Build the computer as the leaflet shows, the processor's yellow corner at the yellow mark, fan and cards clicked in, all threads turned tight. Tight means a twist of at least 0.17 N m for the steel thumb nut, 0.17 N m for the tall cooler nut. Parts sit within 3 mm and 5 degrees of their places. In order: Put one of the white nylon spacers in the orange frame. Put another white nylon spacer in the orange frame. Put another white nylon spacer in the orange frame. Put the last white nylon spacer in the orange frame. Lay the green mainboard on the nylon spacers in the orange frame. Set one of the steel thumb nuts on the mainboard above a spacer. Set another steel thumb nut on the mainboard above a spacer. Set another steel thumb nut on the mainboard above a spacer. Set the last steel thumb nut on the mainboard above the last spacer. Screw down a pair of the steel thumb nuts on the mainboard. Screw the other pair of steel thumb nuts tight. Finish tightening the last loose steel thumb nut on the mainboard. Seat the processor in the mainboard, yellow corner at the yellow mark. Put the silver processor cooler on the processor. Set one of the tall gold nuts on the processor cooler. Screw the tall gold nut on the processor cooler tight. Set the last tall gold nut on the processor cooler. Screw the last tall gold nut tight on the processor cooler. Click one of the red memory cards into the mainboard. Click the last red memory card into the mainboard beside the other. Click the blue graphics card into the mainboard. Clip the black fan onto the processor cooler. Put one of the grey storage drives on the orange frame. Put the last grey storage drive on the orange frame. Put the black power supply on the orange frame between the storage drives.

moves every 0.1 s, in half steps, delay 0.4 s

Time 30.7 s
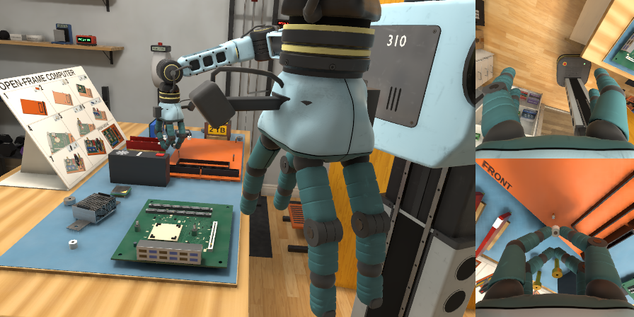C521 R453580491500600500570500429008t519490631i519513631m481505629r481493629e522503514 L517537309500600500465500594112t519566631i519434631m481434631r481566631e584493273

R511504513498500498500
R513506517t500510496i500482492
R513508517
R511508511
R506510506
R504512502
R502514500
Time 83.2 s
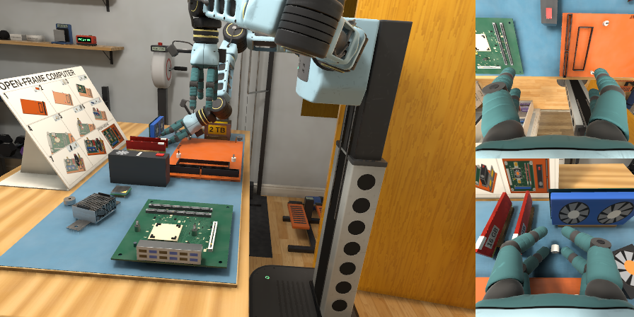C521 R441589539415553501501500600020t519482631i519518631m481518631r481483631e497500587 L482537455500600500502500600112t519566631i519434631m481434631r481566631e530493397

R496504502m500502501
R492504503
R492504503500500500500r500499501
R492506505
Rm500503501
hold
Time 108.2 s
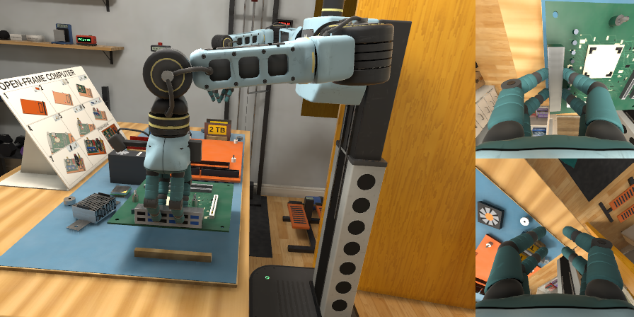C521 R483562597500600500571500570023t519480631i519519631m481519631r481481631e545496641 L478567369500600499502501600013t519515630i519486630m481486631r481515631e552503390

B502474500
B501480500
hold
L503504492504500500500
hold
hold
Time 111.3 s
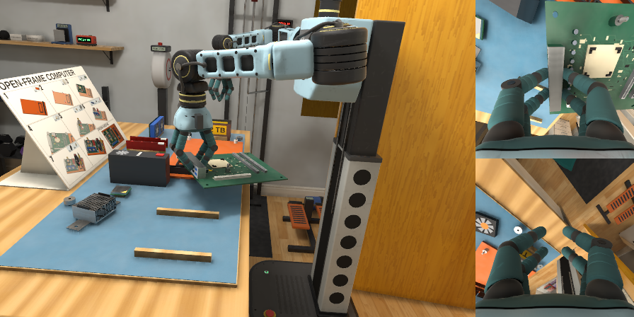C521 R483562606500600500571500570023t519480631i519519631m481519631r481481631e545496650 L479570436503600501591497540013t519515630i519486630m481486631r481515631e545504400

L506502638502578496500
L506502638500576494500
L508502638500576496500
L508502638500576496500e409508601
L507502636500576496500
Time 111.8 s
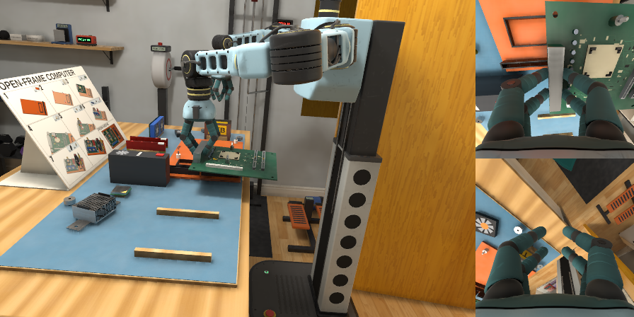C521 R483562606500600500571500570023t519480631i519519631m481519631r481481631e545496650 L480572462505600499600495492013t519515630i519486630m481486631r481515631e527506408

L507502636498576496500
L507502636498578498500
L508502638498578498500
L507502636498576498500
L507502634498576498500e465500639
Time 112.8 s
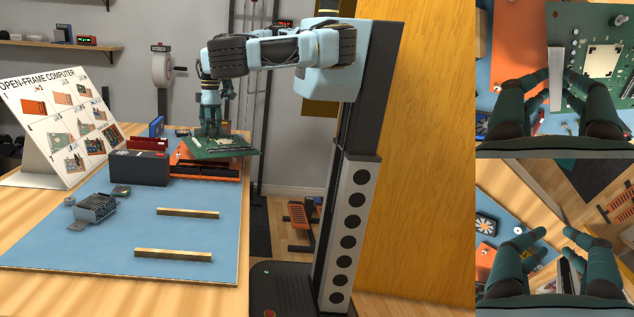C521 R483562606500600500571500570023t519480631i519519631m481519631r481481631e545496650 L481574519504599491536490407013t519515630i519486630m481486631r481515631e496511452

hold
hold
L502496498498500500500
hold
L502496498496500500500m500544466r500455462
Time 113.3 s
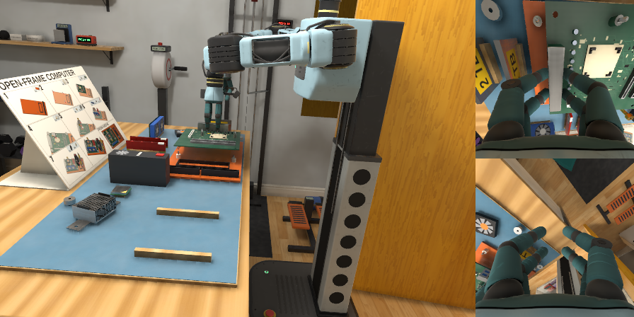C521 R483562607500600500571500570023t519480631i519519631m481519631r481481631e545496650 L481575539500599489498489401013t519515630i519486630m481486631r481515631e495510470

L502496498
L502496498496500500500
hold
hold
hold
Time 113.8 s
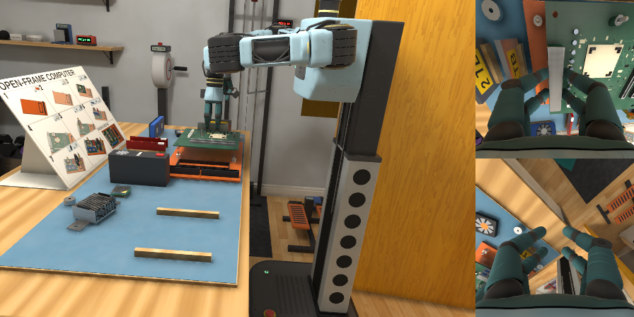C521 R483562606500600500571500570023t519480631i519519631m481519631r481481631e545496650 L481575539500599489497489401013t519515630i519486630m481486631r481515631e495510470

hold
hold
L502496494
L501496492
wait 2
L504496498496500500500
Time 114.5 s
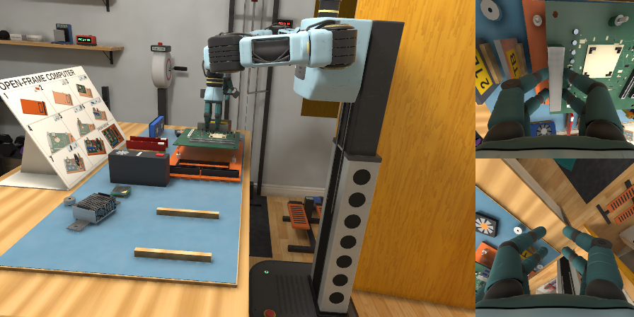C521 R483562606500600500571500570023t519480631i519519631m481519631r481481631e545496650 L481575539500599488497488401013t519515630i519486630m481486631r481515631e495510471

hold
hold
L501502512502500500500
L502508524504500500500
L500514532506500500500
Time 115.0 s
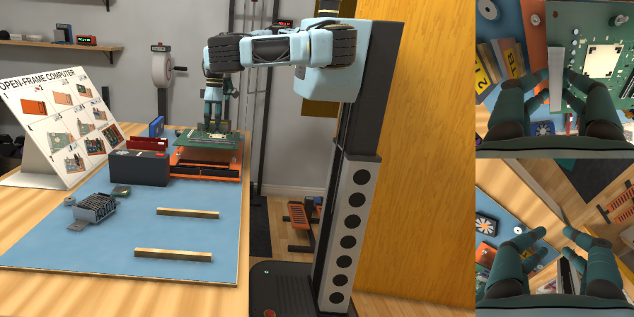C521 R483562606500600500571500570023t519480631i519519631m481519631r481481631e545496650 L481575538500599488498488401013t519515630i519486630m481486631r481515631e494510470

L502516532
L502516522502500502500
L503514510
L504510502
L502508498500500500500
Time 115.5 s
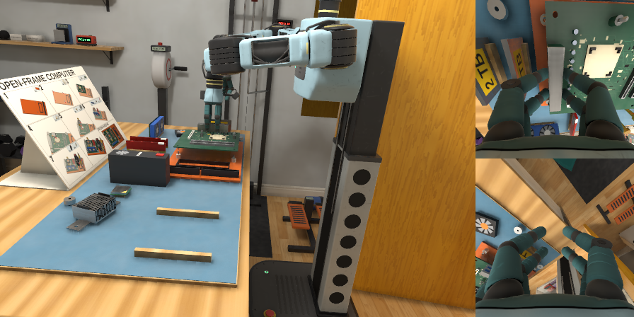C521 R483562606500600500571500570023t519480631i519519631m481519631r481481631e545496650 L481577542500600490498490401013t519515630i519486630m481486631r481515631e495512472

L502508498502500500500
L502508496504500500500
L504508496508500499500
L504508496510500499500
L502506496512500501500
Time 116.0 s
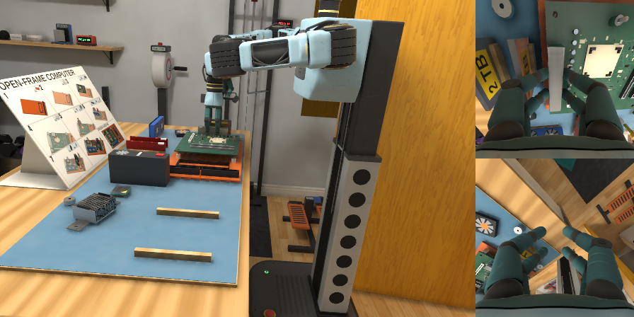C521 R483562606500600500571500570023t519480631i519519631m481519631r481481631e545496650 L481580545500600492498492400013t519515630i519486630m481486631r481515631e495514475

L502504496512500501500
hold
L502498498506500500500
hold
hold
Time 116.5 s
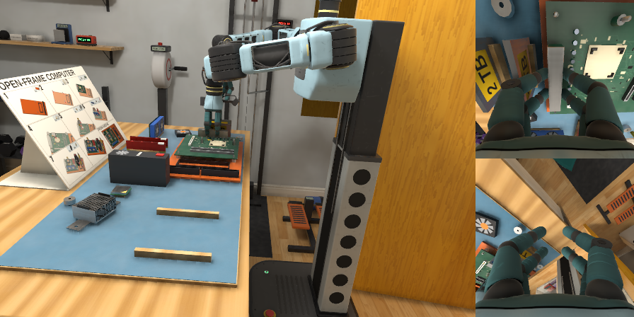C521 R483562606500600500571500570023t519480631i519519631m481519631r481481631e545496650 L481582545500600498498498400012t519515630i519486630m481486631r481515631e495516471

hold
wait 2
R516498475498492498500t500494500i500506500m500507500r500494500 L502500498502500500500t500483492i500527486m500526486r500473485
R531498450496484496500 Lt500501500i500501500m500501500r500501500
R549498420496476494500 Lt500502500i500498500m500498500r500502500
R559498402493470492500r500497500 Lt500503500i500497500m500497500r500503500
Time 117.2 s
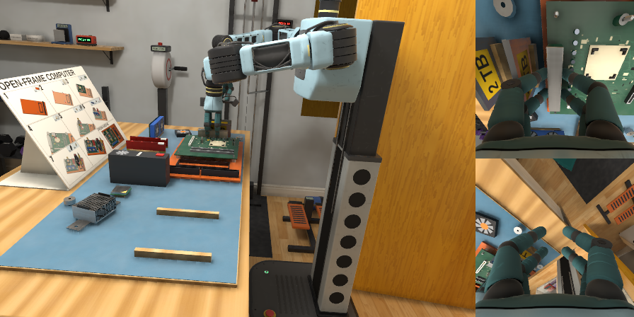C521 R483562606500600500571500570023t519480631i519519631m481519631r481481631e545496650 L481583544500600502498502400012t519514630i519486631m481486631r481514630e495516469

R567498389493466490500
R568500385493464490500e444476476 L502494496
R568502385493464488500 L501474492
R568508387493464488500 L503448484t500499500
R565530393493466488500 L501422462
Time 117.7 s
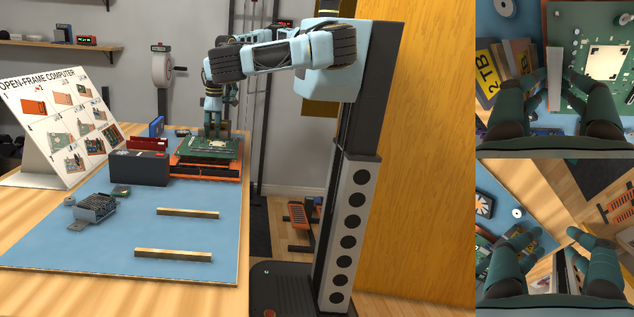C521 R488562598503600498564500576034t519475631i519525631m481525631r481475631e543495649 L481583545500600503498503400018t519517630i519483632m481483632r481517631e496516468

R560554404493470490500 L502408438i500500499m500499499e496454436
R549582422495476492500 L502410414t500501500r500501500e500450418
R536598439496482494500 L501418400t500502501i500499500m500499500
R525594460496486496500e447532454 L500440386r500501501
R518578475e464530466 L500460378496500498500
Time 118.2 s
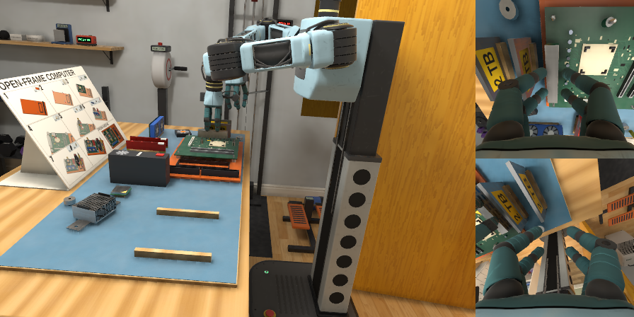C521 R503564573511599496541499591035t519474631i519525631m481526631r481474631e529491642 L481576542500600503498503400020t519517630i519481631m481481632r481518630e495513465

R511550487 L501478370t500501500r500501501
R508524493498498500500 L503490367r500501500
L503496365
R502502498 L503500365
L501500366
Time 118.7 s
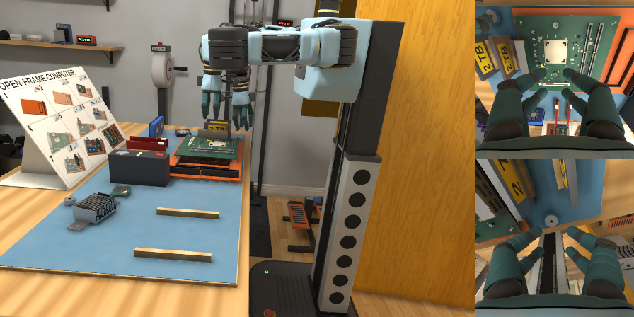C521 R510580562517599496529499596035t519474631i519525631m481526631r481474631e515496632 L481562525499600504498504400022t519519631i519481631m481480631r481519631e497505445

L501500366496500498500
L501500366
L501500366
L501500366e590490434
L501500366496498500500e590488442
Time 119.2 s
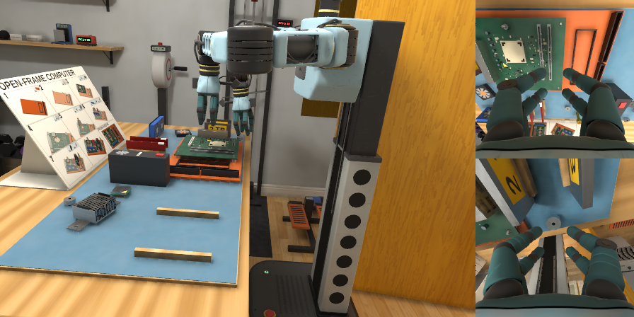C521 R511585560517598495527500596035t519474631i519525631m481526631r481474631e514498631 L480560495500600503497503400023t519520631i519480631m481480631r481520631e510505422

L501500368
L501500376
L501506398
L503512424
L503512456
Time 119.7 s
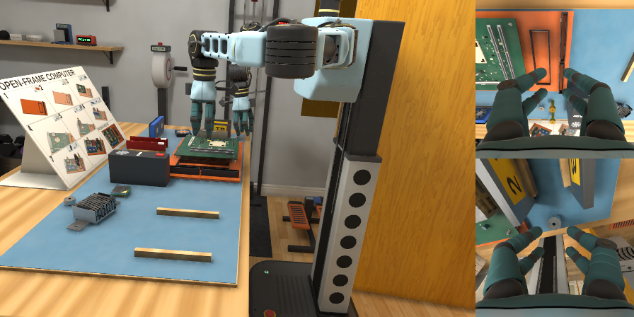C521 R511585560517598495527500596035t519474631i519525631m481526631r481474631e514497631 L480560470500600502497502400023t519520631i519480631m481480631r481520631e528503407

hold
L502502494
hold
hold
hold
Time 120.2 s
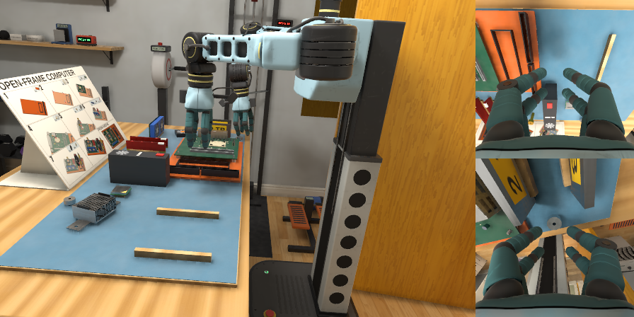C521 R511585560517598495527500596035t519474631i519525631m481526631r481474631e514498631 L480562447500600501498501400023t519520631i519480631m481480631r481520631e541503401

hold
R502498502 L502498504
L502498506
hold
R500500502
hold
R502500502
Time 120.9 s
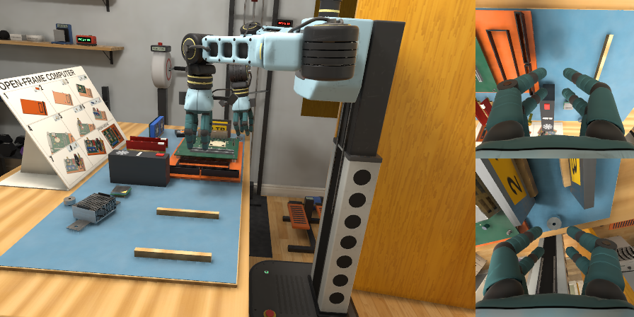C521 R511585560517598495527500596035t519474631i519525631m481526631r481474631e514498631 L480562446500600500498500400023t519520631i519480631m481480631r481520631e542503401

hold
R502500502500502500500
R502508500500512500500
R502518496500522500500
R502528496500522500500
R502532496500516500500t500505500i500494500m500494500r500506500
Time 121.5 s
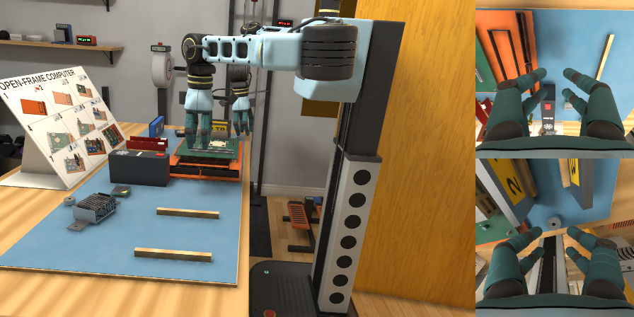C521 R511585560517598495527500596035t519474631i519525631m481526631r481474631e514498631 L480562447500600500498500400023t519520631i519480631m481480631r481520631e541503401

R502526500500510500500t500511500i500489500m500488500r500512500
R502516500t500509501i500492500m500491500r500508500
R504508502t500503499i500494498m500494498r500506498
Rt500504498i500490496m500492497r500509497
Rt500507497i500487495m500489496r500511496
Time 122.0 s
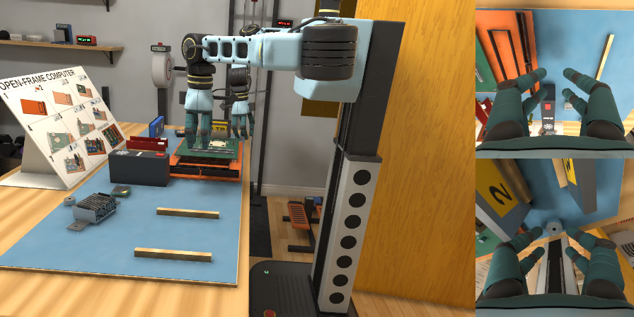C521 R511589559516598493538500592030t519477631i519523631m481524631r481477631e513500630 L480562447500600500498500400023t519520631i519480631m481480631r481520631e541503401

Rm500491497
Rt500509498m500493498r500506498
Ri500488496m500497499
R502488500
R502468498500498500500t500508497
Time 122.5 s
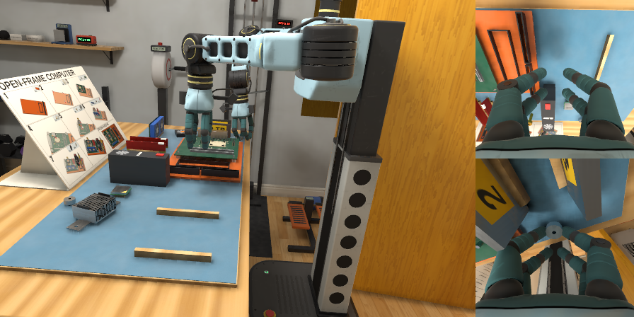C521 R511591559516598493540500592019t519482630i519517630m481510628r481491628e513501630 L480562447500600500498500400023t519520631i519480631m481480631r481520631e541503401

R503442490500494500500
R504422478500492500500
R507424457500482500500
R507446433500472500500e456472441
R511470423500466500500e444480422
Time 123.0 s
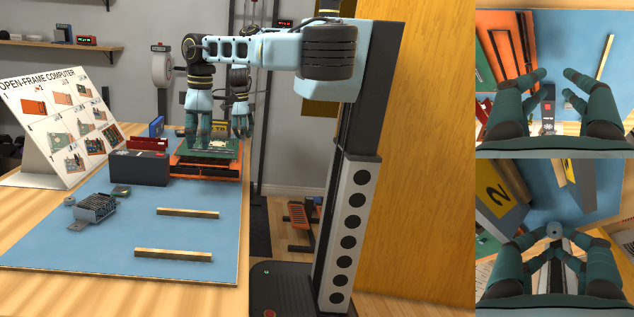C521 R511589559516598493539500592018t519483631i519517631m481507627r481493627e514500630 L480562447500600500498500400023t519520631i519480631m481480631r481520631e541503401

R509486427500468500500e448490419 L500500500
R508494445500476500500e464498440
hold
hold
hold
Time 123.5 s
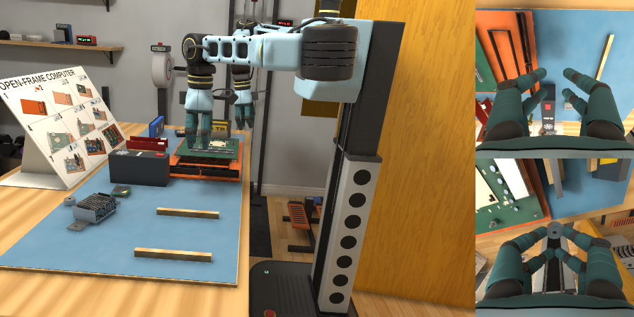C521 R512576548517599496524500597018t519483630i519517631m481507627r481493627e508494623 L480562447500600500498500400023t519520631i519480631m481480631r481520631e541503401

hold
hold
R490508501
R480516501500500498500
R474524502502500498500
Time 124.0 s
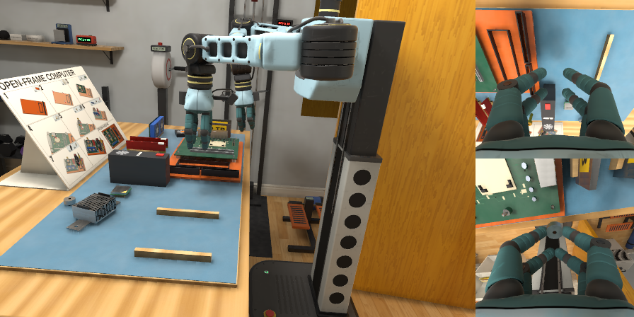C521 R513576543517599498516500599018t519483630i519517631m481507627r481493627e504494616 L480562447500600500498500400023t519520631i519480631m481480631r481520631e541503401

R476528502
R484524501
R494518500
R498512502
R502510502
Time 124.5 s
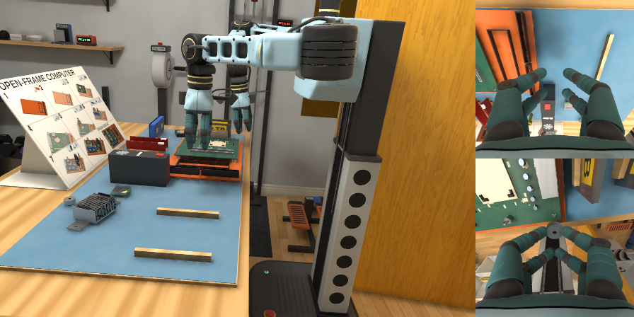C521 R509579543518598498516499599018t519483630i519517631m481507627r481493627e503495615 L480562447500600500498500400023t519520631i519480631m481480631r481520631e541503401

R502510502
R502510502
hold
hold
hold
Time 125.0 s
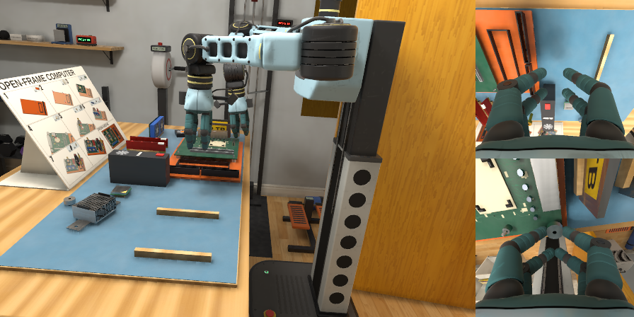C521 R508582543518598499516499599018t519483630i519517631m481507627r481493627e503498614 L480562447500600500498500400023t519520631i519480631m481480631r481520631e541503401

Rt500505498i500490497 L479498519500506502500t500506500i500494500m500494500r500505500
Rt500502500i500497499m500499500r500501500 L454498537500512504500
Rt500499500i500501500m500501500r500499500 L426498559500520506500
Rt500497500i500503500m500503500r500497500 L409500572501524510500
Rt500495500i500505500m500505500r500495500 L399498581501526512500r500501500e400504559
R502494502t500494500i500505500m500511502r500489502 L393498584501528512500e402502567
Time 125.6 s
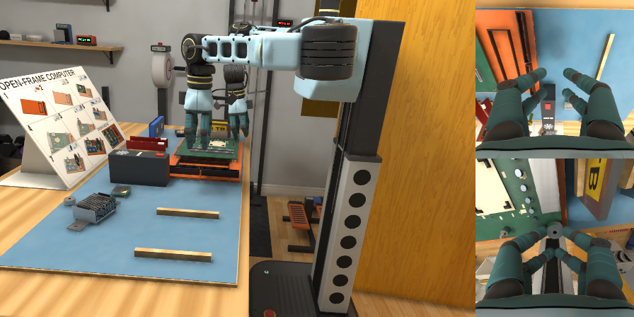C521 R508583543518598499516499599018t519483630i519517631m481507627r481493627e502498614 L479562447500600500497500400025t519521631i519479631m481479631r481521631e541503401

R500470506t500497501i500503500m500512503r500488503 L392496584501528512500e409500572
R497440514m500510503r500490503 L393498584503528512500
R490410531500500502500m500507502r500493502 L394500586503528514500
R483396551500500504500 L395508583503528514500
R475400576500500506500 L401530579503526512500
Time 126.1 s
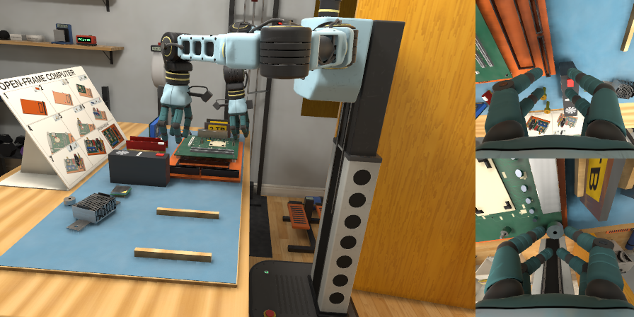C521 R508583543518598499516499599028t519478631i519522631m481512628r481488628e502498613 L460562461495600501481500402035t519526631i519475631m481474631r481525631e522504411

R467418597501500508500 L411554572503524512500
R460446615503500508500m500501500r500499500 L426582559503518510500
R455472625503500508500 L441598546503516510500
R453488630503500510500e589510576 L458596531
R453496632503500510500 L473582520502508506500
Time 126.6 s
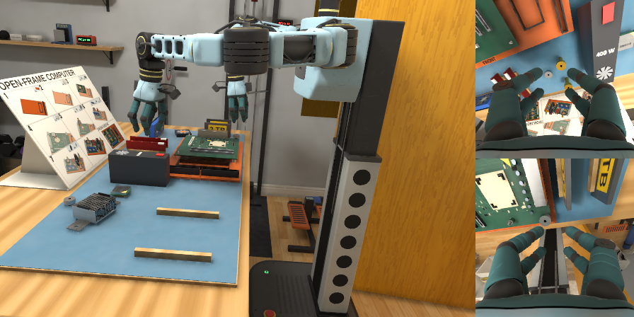C521 R505567550515599498516499599030t519477631i519524631m481522631r481478631e509490623 L438564478489599505462500407035t519526631i519474631m481474631r481525631e505506429

R453498634503498510500 L487552511
R453500634503500510500 L496526504500502504500
R453500634503500512500 Le500498504
R455502627505500512500
R463508607
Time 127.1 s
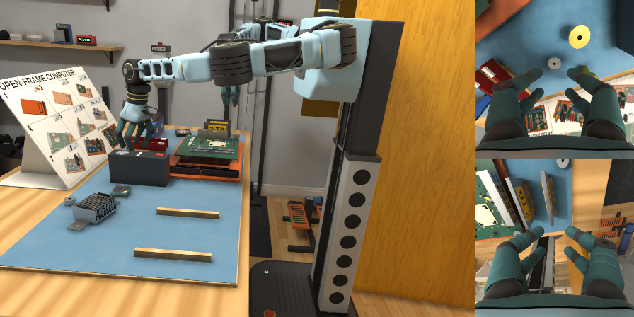C521 R495560575509600498516501599030t519477631i519524631m481523631r481477631e527490641 L425582487486599508453500412035t519526631i519474631m481474631r481525631e499515445

R471514580504500506500
R483514547
hold
R500502506502500502500
hold
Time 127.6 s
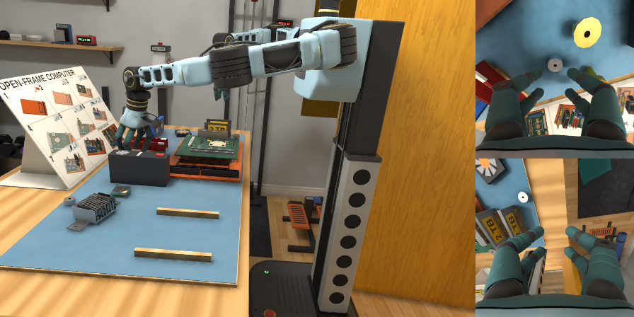C521 R485560601502600498516501599030t519477631i519524631m481523631r481477631e543496649 L425585488485599508452500412035t519526631i519474631m481474631r481525631e498515446

hold
hold
hold
hold
R502498496 L502500496
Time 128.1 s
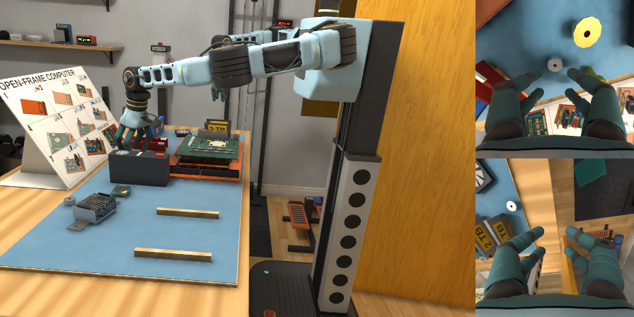C521 R483562607501600500516500599030t519477631i519524631m481523631r481477631e545497650 L425585488485599508452500412035t519526631i519474631m481474631r481525631e498515446

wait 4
L504506500500512500500
L506514502502522500500
L506524502502524500500
L504528502502518500500t500494500i500506500m500507500r500494500
L504524502t500497500i500502499m500503499r500498499
